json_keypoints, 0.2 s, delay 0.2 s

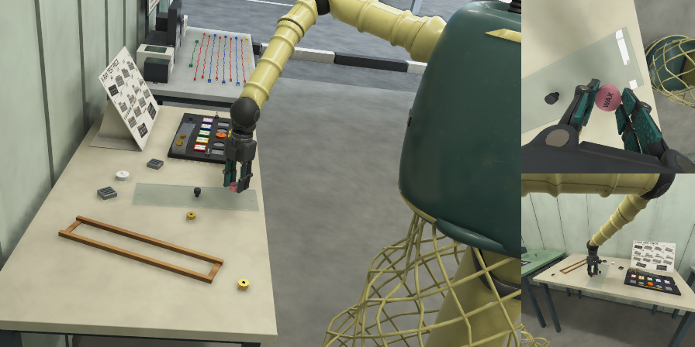R 636 -85 82, -2 5 -100, -94 33 3, 39. Base. Camera 319 1169 835, 17 -86 -48, -96 -26 13
{"arm": {"points": [638.3, -90.2, 201.8, 663.8, -94.1, 81.0, 608.3, -74.9, 82.9]}, "base": [0.0, 0.0, 0.000]}

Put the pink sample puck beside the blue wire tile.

{"arm": {"points": [679.3, -184.3, 201.2, 700.4, -182.6, 80.6, 652.6, -172.5, 82.3]}, "base": [-0.2, 0.0, 0.000]}
